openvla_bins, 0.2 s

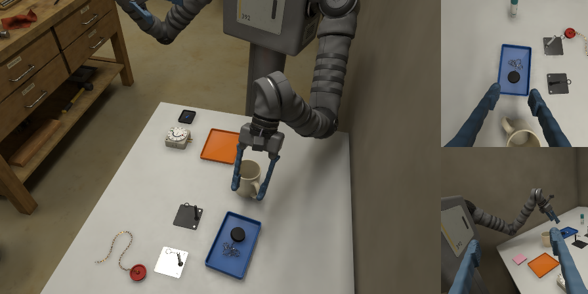R -180 -447 1020, 77 50 -39, -63 62 -47, 124. L 71 106 800, -19 91 37, -90 -31 30, 52. Camera 806, 0 -69 -72

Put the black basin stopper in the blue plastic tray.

128 128 128 128 128 128 255 128 128 128 128 128 128 107
